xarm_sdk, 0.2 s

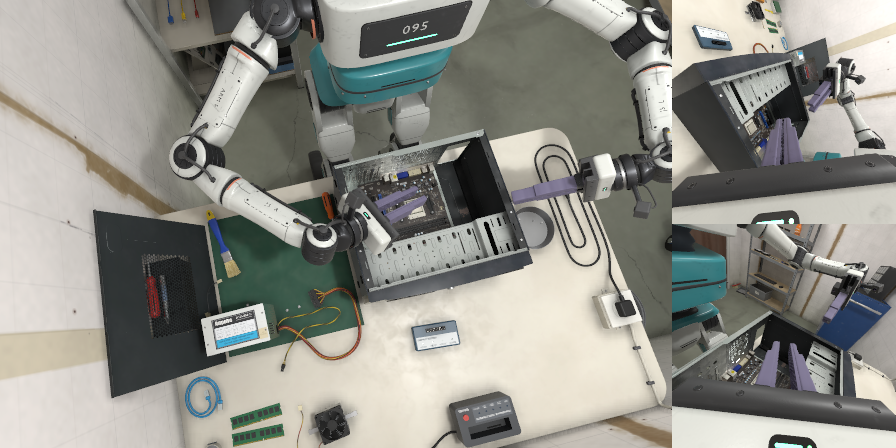R 411 -39 991, -27 87 -41, 91 36 18, 18. L 466 171 998, -10 -88 -46, -18 -44 88, 2. Base. Camera 609 -259 1802, -22 5 -97, 24 97 -1
right.set_servo_cartesian([410.8, -39.3, 991.1, 156.9, -63.4, 132.5])
right.set_gripper_position(117)
left.set_servo_cartesian([466.2, 171.1, 998.2, 117.9, -6.5, -10.1])
left.set_gripper_position(13)
base.move(0.0, 0.0, 0.0)

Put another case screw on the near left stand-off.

right.set_servo_cartesian([421.9, -34.9, 1008.6, 157.2, -69.8, 125.8])
left.set_servo_cartesian([458.6, 155.1, 1006.9, 109.4, -5.2, -7.2])
left.set_gripper_position(0)
